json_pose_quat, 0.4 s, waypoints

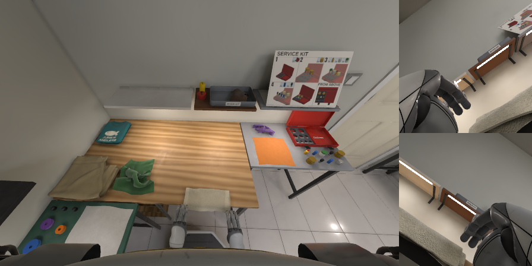R 266 -156 -3, 88 2 -47, 47 1 88, 56, tips 13 15 134, 25 87 135, 7 87 135, -11 87 131. L 290 78 16, 88 -8 -47, -47 4 -88, 56, tips 13 -15 134, 25 -87 135, 6 -86 135, -11 -87 131. Base. Head 0 48. Camera 130 0 837, 67 0 -74, 0 -100 0
{"right": {"position": [0.266, -0.156, -0.003], "rotation": [0.359, 0.600, 0.613, 0.369], "gripper": 0.056, "thumb": [0.013, 0.015, 0.134], "index": [0.025, 0.087, 0.135], "middle": [0.007, 0.087, 0.135], "ring": [-0.011, 0.087, 0.131]}, "left": {"position": [0.290, 0.078, 0.016], "rotation": [0.348, -0.579, 0.632, -0.379], "gripper": 0.056, "thumb": [0.013, -0.015, 0.134], "index": [0.025, -0.087, 0.135], "middle": [0.006, -0.086, 0.135], "ring": [-0.011, -0.087, 0.131]}, "base": [0.000, 0.000, 0.000], "head": [-0.002, 0.839]}

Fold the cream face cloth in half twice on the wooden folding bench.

{"right": {"position": [0.266, -0.157, -0.003], "ring": [-0.011, 0.088, 0.131]}, "left": {"position": [0.323, 0.072, 0.017], "thumb": [0.013, -0.014, 0.134], "middle": [0.006, -0.087, 0.135]}}
